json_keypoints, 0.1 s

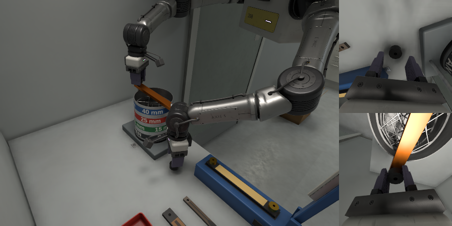R 634 51 229, 0 0 -100, 59 81 0, 33. L 558 332 56, 0 0 -100, -10 -100 0, 54. Base. Camera 756 808 593, -27 -78 -56, -95 29 6
{"right": {"points": [634.1, 50.6, 349.1, 618.3, 29.3, 229.1, 649.2, 72.0, 229.0]}, "left": {"points": [557.6, 332.7, 176.5, 554.1, 295.8, 56.6, 561.4, 369.0, 56.4]}, "base": [0.0, 0.0, 0.000]}

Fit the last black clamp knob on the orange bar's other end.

{"right": {"points": [634.2, 50.2, 348.1, 627.9, 42.0, 228.1, 639.9, 58.5, 228.1]}, "left": {"points": [558.2, 332.4, 147.8, 554.6, 295.5, 27.9, 561.9, 368.7, 27.8]}}
